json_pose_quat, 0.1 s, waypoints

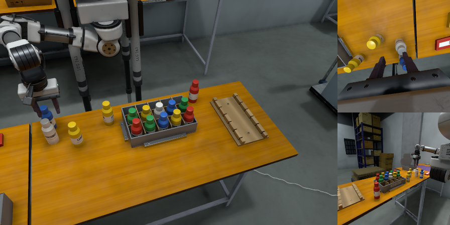R 574 -274 167, 0 0 -100, -1 -100 0, 48. Base. Camera 1255 -124 824, -62 28 -73, 34 94 6
{"arm": {"position": [0.574, -0.274, 0.167], "rotation": [0.001, -1.000, 0.005, -0.001], "gripper": 0.048}, "base": [0.000, 0.000, 0.000]}

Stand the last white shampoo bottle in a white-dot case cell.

{"arm": {"position": [0.571, -0.299, 0.159], "rotation": [-0.001, -1.000, 0.002, -0.001]}, "base": [-0.001, 0.000, 0.000]}
